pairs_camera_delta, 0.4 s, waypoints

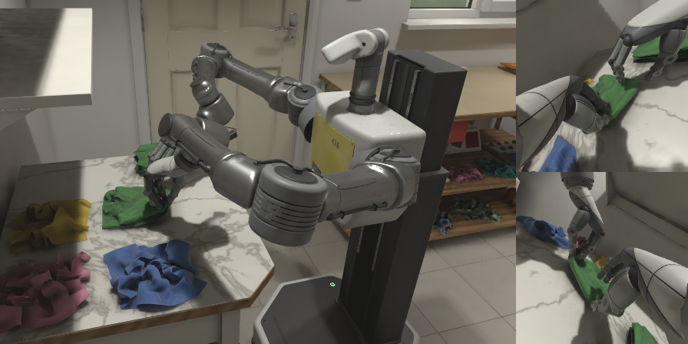R -238 12 1195, -36 93 13, -58 -11 -81, 45, tips 14 20 134, 25 81 136, 7 82 135, -12 82 131. L -222 68 1092, -9 83 55, 95 24 -21, 0, tips 18 -46 132, 25 -60 135, 7 -59 134, -11 -56 132. Base. Camera 1457, 5 -87 -49

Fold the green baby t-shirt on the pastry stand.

R: position x=+2 y=+16 z=+3 rotation rx=-5.6 ry=-1.9 rz=+5.0 grip=+8 thumb thumb_x=-1 thumb_y=-4 thumb_z=+0 index index_x=+0 index_y=+4 index_z=+0 middle middle_x=+0 middle_y=+4 middle_z=+0 ring ring_x=+0 ring_y=+4 ring_z=+0 | L: position x=+1 y=-4 z=-2 thumb thumb_x=+1 thumb_y=-14 thumb_z=-6 index index_x=-2 index_y=+9 index_z=-3 middle middle_x=+0 middle_y=+4 middle_z=-2 ring ring_x=+0 ring_y=-1 ring_z=+0 | base forward=+0 left=+0 turn_left=+0.0
